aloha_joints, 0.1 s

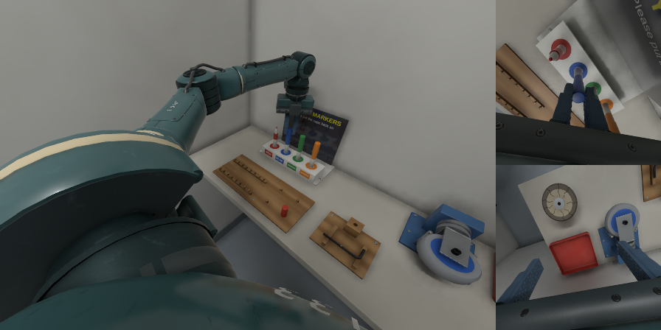R joints 116 37 -100 82 -70 99 -135, 508 -204 266, 0 0 -100, 0 100 0, 110. L joints 91 51 -87 63 89 -94 -123, 555 420 131, -1 0 -100, 71 -70 0, 17. Torso joints 344. Base. Head 51 41. Camera 82 65 473, 47 59 -66, 78 -62 0
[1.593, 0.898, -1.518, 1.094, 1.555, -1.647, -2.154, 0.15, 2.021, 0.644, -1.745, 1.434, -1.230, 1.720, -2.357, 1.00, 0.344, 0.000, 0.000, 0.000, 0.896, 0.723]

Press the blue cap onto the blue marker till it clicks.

[1.586, 0.897, -1.519, 1.094, 1.553, -1.642, -2.154, 0.00, 2.021, 0.644, -1.745, 1.435, -1.230, 1.719, -2.357, 1.00, 0.344, 0.000, 0.000, 0.000, 0.895, 0.723]
